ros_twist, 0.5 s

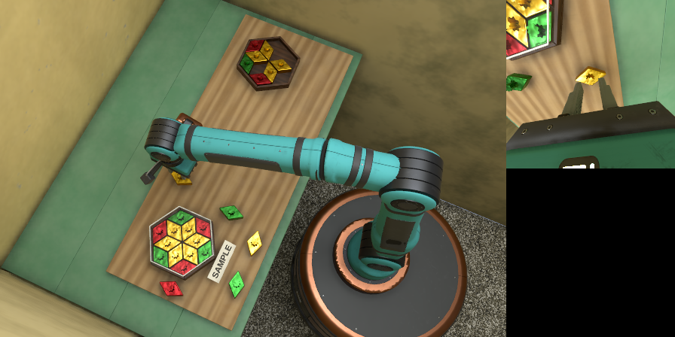R 677 159 80, 0 0 -100, 100 0 0, 30. Camera 300 489 1403, 14 -31 -94, -89 -46 2

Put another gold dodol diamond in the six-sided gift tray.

twist: {linear: {x: -0.002, y: -0.008, z: -0.037}, angular: {x: 0.00, y: 0.00, z: -0.02}}
gripper: {position: 0.030}
